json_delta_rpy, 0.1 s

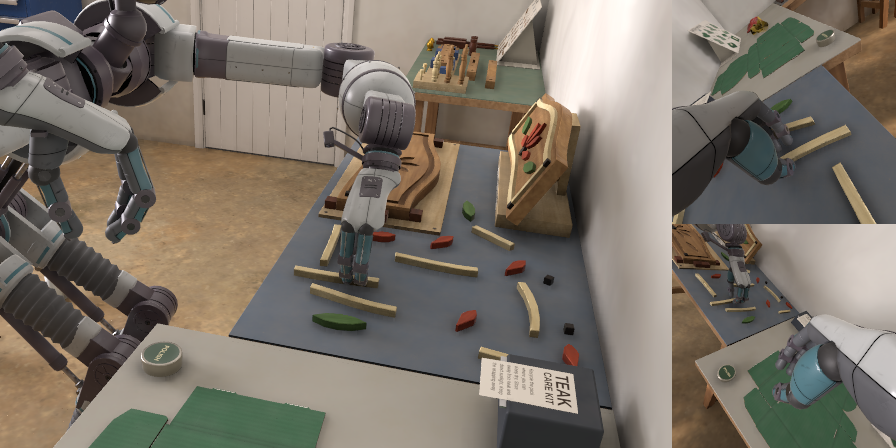R 399 -640 272, -1 1 -100, 94 35 0, 23, tips 21 36 153, 33 80 155, 9 80 154. L 662 -255 33, 0 0 -100, 3 100 0, 21, tips 21 -38 153, 34 -80 155, 9 -79 154. Camera 721 -1272 609, -9 89 -44, 99 13 6

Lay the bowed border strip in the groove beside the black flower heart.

{"right": {"position": {"x": 0.0, "y": 0.1, "z": 0.0}, "grip": 0.20}, "left": {"position": {"x": 0.1, "y": 0.3, "z": -5.3}, "rotation": {"roll": -0.3, "pitch": 0.3, "yaw": 0.0}, "index": {"index_x": 0.0, "index_y": 2.4, "index_z": 0.0}}}
